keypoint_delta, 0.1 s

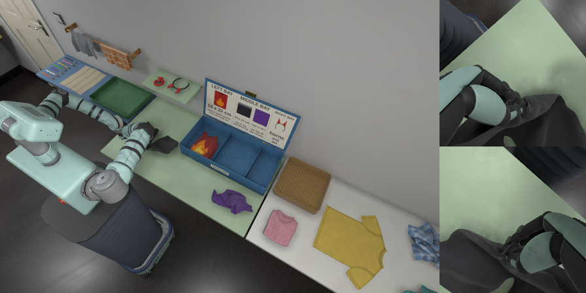R -432 1257 854, 50 67 55, -38 74 -56, 0, tips 9 41 100, 19 45 104, 4 51 105. L -595 1258 950, 24 67 71, 30 -74 60, 0, tips 13 -40 102, 19 -46 106, 3 -43 105. Base. Camera 1385, 0 83 56, 100 -1 0

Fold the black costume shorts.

R491515485498504497498503497t507519489i497483491m500490495 L490514486500504497500503496t504477487i497523487m501509494 B500500500
